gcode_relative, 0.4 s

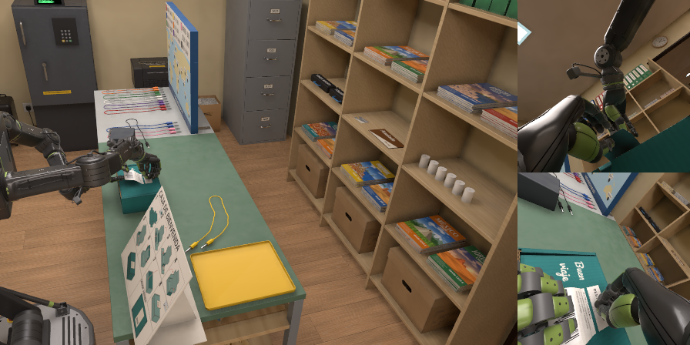R 551 144 939, 2 1 -100, 72 70 2, 0, tips 14 44 123, 21 48 125, 5 48 124, -12 51 121, -28 53 109. L 467 146 964, 98 -3 -22, -22 -1 -98, 16, tips 15 -31 124, 21 -62 125, 4 -62 125, -12 -61 122, -27 -61 109. Base. Camera 376 -1385 1899, 34 78 -52, 93 -36 7

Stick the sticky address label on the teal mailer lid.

T1 G91 G1 X0.0 Y0.0 Z0.0 A0.0 B0.0 C0.0 S0.4
T2 G91 G1 X-5.3 Y0.0 Z0.7 A0.0 B0.0 C0.0 S21.8
T2 M100 (thumb) 0.6 0.0 0.1
T2 M100 (index) 0.1 1.2 -0.1
T2 M100 (little) 0.0 -2.9 0.0
